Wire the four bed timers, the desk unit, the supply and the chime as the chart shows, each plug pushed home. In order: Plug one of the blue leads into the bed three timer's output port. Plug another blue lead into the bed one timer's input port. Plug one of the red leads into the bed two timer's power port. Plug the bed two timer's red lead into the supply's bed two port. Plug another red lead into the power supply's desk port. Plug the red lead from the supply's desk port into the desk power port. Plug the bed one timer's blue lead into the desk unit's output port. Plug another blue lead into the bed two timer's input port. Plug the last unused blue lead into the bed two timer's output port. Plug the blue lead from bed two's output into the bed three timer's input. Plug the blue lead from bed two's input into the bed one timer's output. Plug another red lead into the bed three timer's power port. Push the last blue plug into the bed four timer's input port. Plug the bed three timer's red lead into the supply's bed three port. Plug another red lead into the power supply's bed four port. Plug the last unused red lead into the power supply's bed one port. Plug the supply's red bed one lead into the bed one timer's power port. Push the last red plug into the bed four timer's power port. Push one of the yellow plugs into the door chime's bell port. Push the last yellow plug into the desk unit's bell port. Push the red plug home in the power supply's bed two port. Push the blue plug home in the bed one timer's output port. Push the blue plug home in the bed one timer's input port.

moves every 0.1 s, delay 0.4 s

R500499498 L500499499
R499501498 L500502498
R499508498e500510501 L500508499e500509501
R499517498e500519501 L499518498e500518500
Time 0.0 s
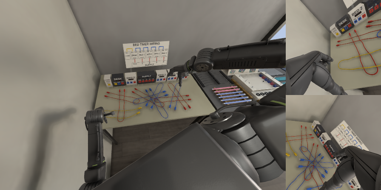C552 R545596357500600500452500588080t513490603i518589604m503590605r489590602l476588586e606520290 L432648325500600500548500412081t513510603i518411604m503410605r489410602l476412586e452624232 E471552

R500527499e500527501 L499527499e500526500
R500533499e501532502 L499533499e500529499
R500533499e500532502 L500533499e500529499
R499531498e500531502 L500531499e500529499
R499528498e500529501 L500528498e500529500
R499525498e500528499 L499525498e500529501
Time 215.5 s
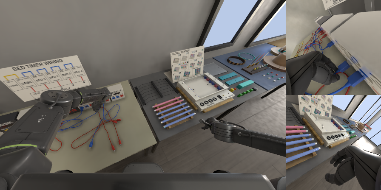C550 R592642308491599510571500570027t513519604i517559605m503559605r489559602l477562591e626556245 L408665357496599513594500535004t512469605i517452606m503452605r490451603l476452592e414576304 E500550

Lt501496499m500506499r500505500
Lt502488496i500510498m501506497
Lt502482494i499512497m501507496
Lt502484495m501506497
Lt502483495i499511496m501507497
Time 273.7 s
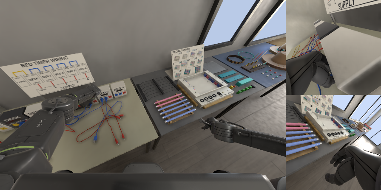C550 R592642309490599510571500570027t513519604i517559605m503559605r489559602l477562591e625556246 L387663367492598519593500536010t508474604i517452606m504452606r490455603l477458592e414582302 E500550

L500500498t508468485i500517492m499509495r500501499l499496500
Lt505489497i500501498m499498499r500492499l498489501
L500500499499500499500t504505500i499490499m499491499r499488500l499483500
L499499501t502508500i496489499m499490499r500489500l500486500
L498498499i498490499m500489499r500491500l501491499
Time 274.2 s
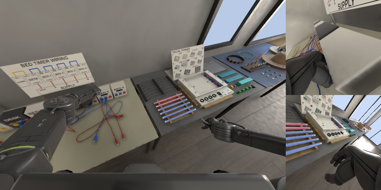C550 R592642309490599510571500570027t513519604i517559605m503559605r489559602l477562591e625556246 L387663367492598519593500536010t509474604i518452606m505451606r490455603l477458592e415583302 E500550

L498494498i499495500m500489500l501495499
L497490496t500501500i499499500m500489501
L498485495499501499500m500489502
L500479493499503499500m500495502
L504468485499510499500e458464489
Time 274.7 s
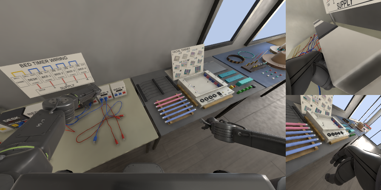C550 R592642308490599510571500570027t513519604i517559605m503559605r489559602l477562591e625556244 L388663366493598518593500536025t513481604i518440605m503446603r489442602l476440592e414582301 E500550

L507459472499518500500m500504500e444448479
L511456452498527500500m500505499e434442464
L515459435497535499500m500505499e433449449
L518470426497540499500m500503500
L521482423498543499500
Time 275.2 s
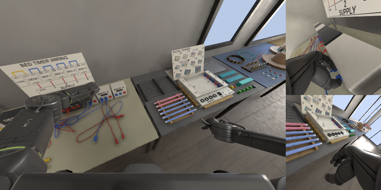C550 R593642308491599510571500570027t513519604i517559605m503559605r489559602l477562591e626556244 L388655364494598518595500530031t513481604i517440605m503435606r489440602l477438591e406576299 E500550

L523492423498544499500
L523497425498545499500
L523499428498543499500
L521499433499540500500
L517499447499532500500
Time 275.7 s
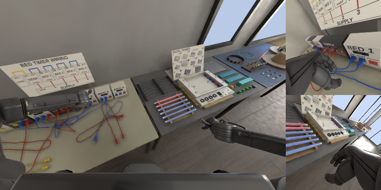C550 R593642309491599510571500570027t513519604i517559605m503559605r489559602l477562591e626556245 L394642340502599516598501482028t513481604i517440605m503441605r489440602l477438591e381558281 E500550

L512499462499523500500
L507499477499514500500
hold
hold
hold
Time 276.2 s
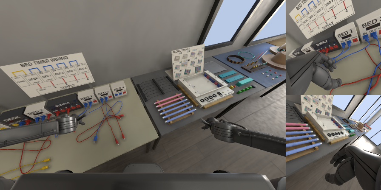C550 R593642309491599510571500570027t513519604i517559605m503559605r489559602l477562591e626556245 L402642315509599511576501435028t513481604i517440605m503441605r489440602l477438591e369556255 E500550

hold
hold
L500500499 B501506504
B503516512
B505527521
B507538528
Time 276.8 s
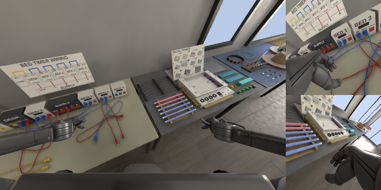C550 R593642309491599510571500570027t513519604i517559605m503559605r489559602l477562591e626556245 L403641311510599510570500429028t513481604i517440605m503441605r489440602l477438591e368556248 E500550

B509547535
B510555541
B511560545
B511564548
B511566549
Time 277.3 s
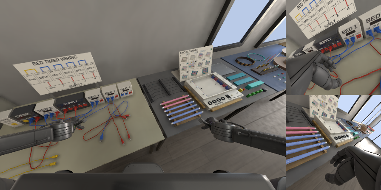C550 R591642309490599510571500570027t513519604i517559605m503559605r489559602l477562591e624556246 L402641311509599510570500429028t513481604i517440605m503441605r489440602l477438591e366556248 E500550

B511565549
B511562546
B510557543
B508551538
B507542532
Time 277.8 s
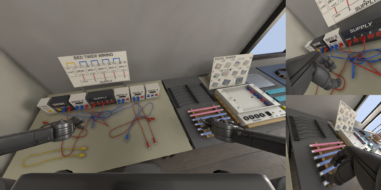C550 R592642309490599510571500570027t513519604i517559605m503559605r489559602l477562591e626556244 L403642311510599510570500429028t513481604i517440605m503441605r489440602l477438591e368556248 E500550

B506532524
B505521516
B502510508
hold
hold
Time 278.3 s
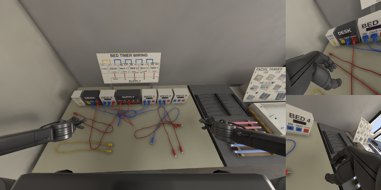C550 R593641308491599510571499570027t513519604i517559605m503559605r489559602l477562591e627556244 L404642311510599510570500429028t513481604i517440605m503441605r489440602l477438591e370556247 E500550

hold
hold
hold
hold
hold
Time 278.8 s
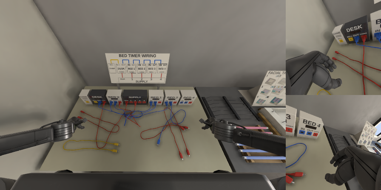C550 R593642309491599510572500570027t513519604i517559605m503559605r489559602l477562591e626556245 L403641311510599510570500429028t513481604i517440605m503441605r489440602l477438591e368556248 E500550

hold
R497500503501496499500
R492499509502490498500
R483499520504479497500
R475499528506468496500
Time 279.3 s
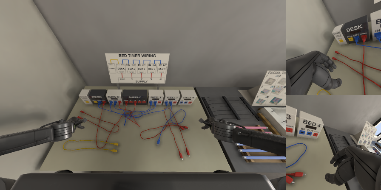C550 R593642309491599510571500570027t513519604i517559605m503559605r489559602l477562591e626556245 L403642311510599510570500429028t513481604i517440605m503441605r489440602l477438591e369556248 E500550

R469500534509459496500
R467499536510453496500
R468499535511450497500
R470499532511449498500
R472499528510449500500
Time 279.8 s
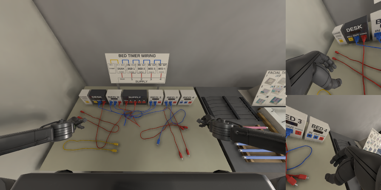C550 R589642314491599512558495581027t513519604i517559605m503559605r489559602l477562591e626557248 L403642311510599510570500429028t513481604i517440605m503441605r489440602l477438591e368556248 E500550

R474500524508448501500
R477499521506448502500
R479499518505448502500
R482498514503448502500e488503534
R484498510501448501500
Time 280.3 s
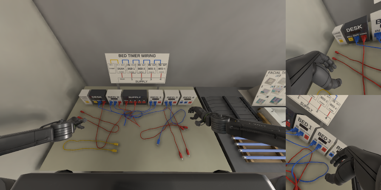C550 R576642328486597518497482598027t513519604i517559605m503559605r489559602l477562591e624558254 L403642311510599510570500429028t513481604i517440605m503441605r489440602l477438591e368556248 E500550

R487499506500449499500
R489499502499449498500
R491499498498449497500
R492499494497449495500
R494500490498449493500
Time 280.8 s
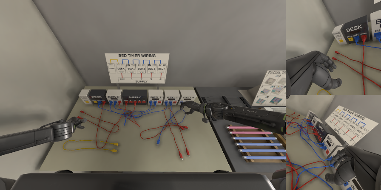C550 R567642335473596509435475572027t513519604i517559605m503559605r489559602l477562591e621559265 L403641311510599510570500429028t513481604i517440605m503441605r489440602l477438591e368556248 E500550

R496503486499449491500
R499514482501449490500
R501527477502449489500
R503540474503451489500e467511529
R504546473504454490500
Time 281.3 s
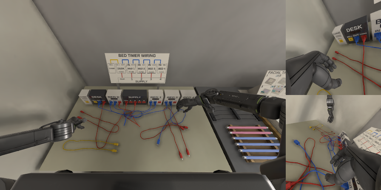C550 R564642334479597490403480513027t513519604i517559605m503559605r489559602l477562591e612560281 L403641311510599510570500429028t513481604i517440605m503441605r489440602l477438591e368556248 E500550

R504542476504464492500
R504533481503474495500
R503520488502485497500
hold
hold
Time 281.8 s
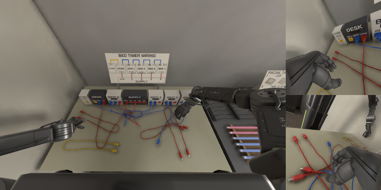C550 R565653326502599486414494449027t513519604i517559605m503559605r489559602l477562591e600563294 L403641311510599510570500429028t513481604i517440605m503441605r489440602l477438591e368556247 E500550

hold
hold
R507499491500498500500
R514500483500497500500
R521502477500496500500
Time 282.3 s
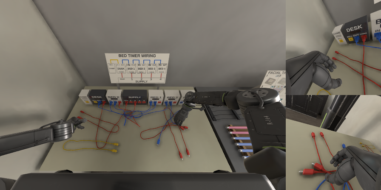C550 R566661322509599490428500430027t513519604i517559605m503559605r489559602l477562591e596567296 L403642311510599510570500429028t513481604i517440605m503441605r489440602l477438591e368556248 E500550

R523506474500495500500e519502482
R524512473500495500500
R523517474500495500500
R518520480500496500500
R513521486
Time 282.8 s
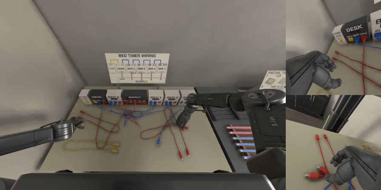C550 R570662317510599490431500428027t513519604i517559605m503559605r489559602l477562591e599566294 L403642311510599510570500429028t513481604i517440605m503441605r489440602l477438591e368556247 E500550

R506517493
R501512498
R495507502
R491503506
R488501509
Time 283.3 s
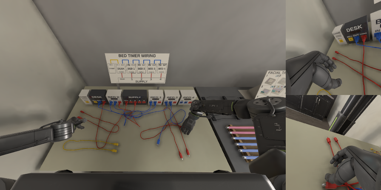C550 R577669309510599491435500424027t513519604i517559605m503559605r489559602l477562591e603569289 L403642311510599510570500429028t513481604i517440605m503441605r489440602l477438591e368556248 E500550

R487500510
R486500510
R487500510
R489500509
R491500507
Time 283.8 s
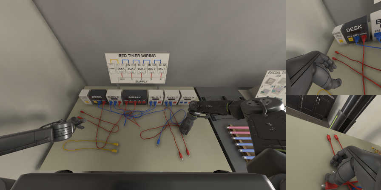C550 R575671311510599491435500424027t513519604i517559605m503559605r489559602l477562591e601572290 L403642311510599510570500429028t513481604i517440605m503441605r489440602l477438591e368556248 E500550

R494500504
hold
hold
R500500500
hold
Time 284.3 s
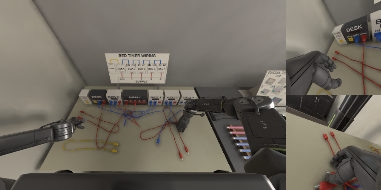C550 R571671315511599491435500424027t513519604i517559605m503559605r489560602l477562591e597573293 L403642311510599510570500429028t513481604i517440605m503441605r489440602l477438591e368556248 E500550

hold
R502500502
R504500504
R505499507501499500500
R505499508501498500500
R501499508500497500500
R496499506500497500500
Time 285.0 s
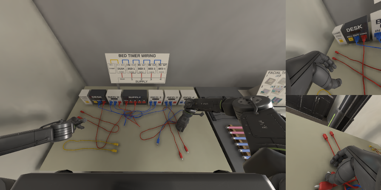C550 R570671316510599491435500424027t513519604i517559605m503559605r489560602l477562591e596574294 L403642311510599510570500429028t513481604i517440605m503441605r489440602l477438591e368556248 E500550

R492500505500497500500
R490500504500497499500
R491500503
R493500502
hold
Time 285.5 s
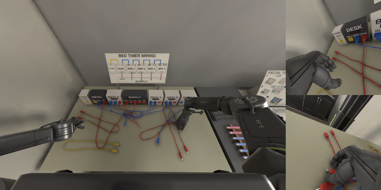C550 R571671319510599491437500422027t513519604i517559605m503559605r489560602l477562591e594574295 L403642311510599510570500429028t513481604i517440605m503441605r489440602l477438591e368556248 E500550

R498500500
hold
hold
hold
R502500501t500504500i500494500m500495500r500495500l500495500
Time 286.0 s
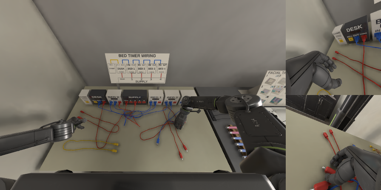C550 R568671320512599491439500421027t513519604i517559605m503559605r490559602l477562591e591575297 L403642311510599510570500429028t513481604i517440605m503441605r489440602l477438591e368556248 E500550

R504500502
R504500502t500504500i500494500m500495500r500495500l500495500
R503500501t500504500i500494500m500495500r500494500l500495500
Ri500494500m500495500r500495500
Rt500503500i500494499m500495500r500494500l500496500
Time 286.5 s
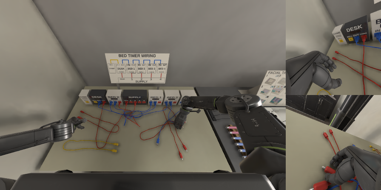C550 R568671320511599491439500421023t513521604i517557606m503557605r490558602l477559591e591575297 L403642311510599510570500429028t513481604i517440605m503441605r489440602l477438591e368556248 E500550

Rt500504500i500493499m500495500r500494500l500496500
R501499499t500499500i500499499m500495500r500494500l500496500
R502495499t500505499i500496499m500498500r500494500l500494500
R503489498501502500500t501518494i499490496m500495497l500493500
R503480495501507500500t503529489i499485494m501493496
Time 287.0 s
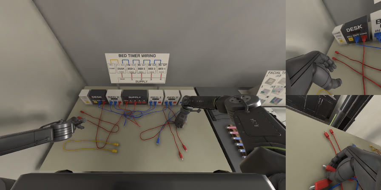C550 R569671321511599491439500421012t513525604i518549606m503550605r490549602l477553591e591575297 L403642311510599510570500429028t513481604i517440605m503441605r489440602l477438591e368556248 E500550

R502474493500514501500t503531486i499484493m501492496r501495498
R497475489500524501500
R492480488500531501500i499483493
R490487488500530500500i498482492m500491496l500499500
R491492490500524500500t503529486
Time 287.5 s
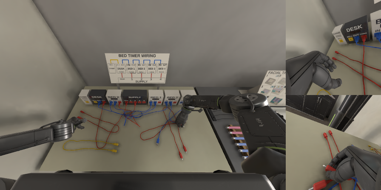C550 R569668320511599492436501423008t513527604i517548605m503548605r489544603l477544592e594573296 L403642311510599510570500429028t513481604i517440605m503441605r489440602l477438591e368556247 E500550

R493495494500515501500
R496497497500508501500
hold
hold
R500500499
